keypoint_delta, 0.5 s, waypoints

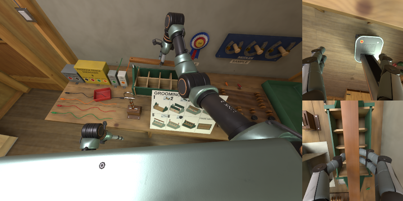R 68 462 565, -17 98 5, 12 -3 99, 26, tips 0 -22 145, 12 21 146, -12 21 147. L -265 713 115, 0 100 0, 100 0 6, 126, tips 0 75 145, 12 -74 147, -12 -74 147. Base. Camera 742, 0 87 50, 100 0 0

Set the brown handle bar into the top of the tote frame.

R496506499501499514497500485t500523490i500483494m500481494 L501500499501499501501500501 B500501500
